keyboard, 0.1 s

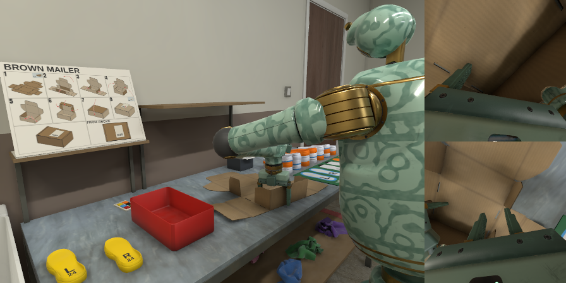R 290 316 1111, -19 98 6, 31 0 95, 40. L 240 406 938, 5 100 4, 87 -3 -49, 99. Base. Camera 422, 0 17 99, 100 2 0

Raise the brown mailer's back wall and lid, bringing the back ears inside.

R> a6 f3 w18 e9 z4
